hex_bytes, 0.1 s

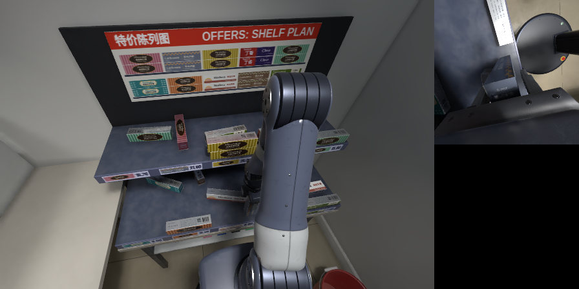R 149 719 361, 6 100 0, 17 0 -99, 61. Base. Head -10 46. Camera 840, 0 72 70, 100 0 0

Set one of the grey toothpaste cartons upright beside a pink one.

7EB8007FF7FF8B17FD718800800800800800
